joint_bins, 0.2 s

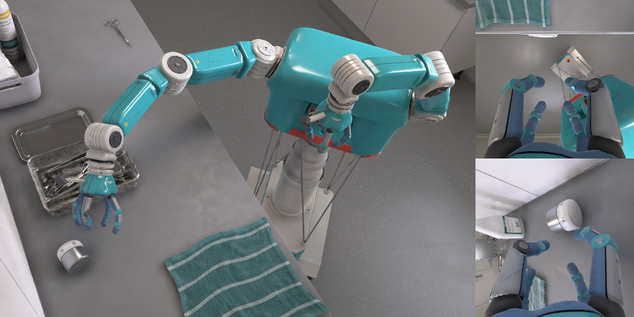R joints 94 66 -92 40 -49 45 -9, 731 -510 990, 74 17 -65, -67 22 -71, 45, tips 0 -20 123, 44 0 123, 0 39 123, -58 0 123. L joints 152 16 -119 44 -18 102 -41, 417 -40 1180, 0 0 -100, 0 -100 0, 46, tips 0 30 123, 30 0 123, 0 -30 123, -30 0 123. Torso joints 323. Camera 1190 -159 2030, -60 -6 -80, -27 95 13

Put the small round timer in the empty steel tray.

131 130 126 132 125 129 128 91 128 128 128 128 128 128 128 128 128 128 128 128 128 128 128 128 128 128 128 93 128 128 128 128 128 128 128 128 128 128 128 128 128
